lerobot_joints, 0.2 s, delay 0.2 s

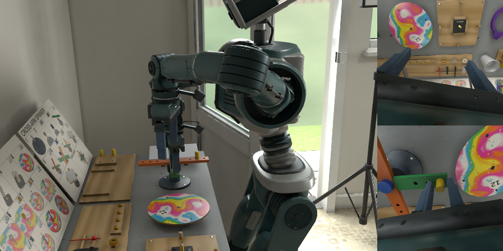R joints 72 24 -92 123 70 -91 89, 300 -36 931, 1 0 -100, -17 98 0, 27. L joints 138 60 -124 133 -67 82 -131, 318 229 1108, 0 0 -100, 27 96 0, 110. Torso joints 454. Base. Camera 321 1279 1507, -5 -95 -31, -100 7 -3
{"right_j1.pos": 71.9, "right_j2.pos": 23.7, "right_j3.pos": -91.9, "right_j4.pos": 123.0, "right_j5.pos": 70.3, "right_j6.pos": -91.4, "right_j7.pos": 89.4, "right_grip.pos": 25, "left_j1.pos": 138.4, "left_j2.pos": 60.0, "left_j3.pos": -124.2, "left_j4.pos": 132.6, "left_j5.pos": -67.1, "left_j6.pos": 82.2, "left_j7.pos": -131.4, "left_grip.pos": 100, "t1.pos": 454.4, "forward.pos": 0.0, "left.pos": 0.0, "turn_left.pos": 0.0}

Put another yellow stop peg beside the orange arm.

{"right_j1.pos": 74.8, "right_j2.pos": 25.3, "right_j3.pos": -88.1, "right_j4.pos": 124.7, "right_j5.pos": 75.3, "right_j6.pos": -94.0, "right_j7.pos": 88.7, "right_grip.pos": 25, "left_j1.pos": 138.3, "left_j2.pos": 59.9, "left_j3.pos": -124.2, "left_j4.pos": 132.6, "left_j5.pos": -67.1, "left_j6.pos": 82.2, "left_j7.pos": -131.4, "left_grip.pos": 100, "t1.pos": 454.4, "forward.pos": 0.0, "left.pos": 0.0, "turn_left.pos": 0.0}
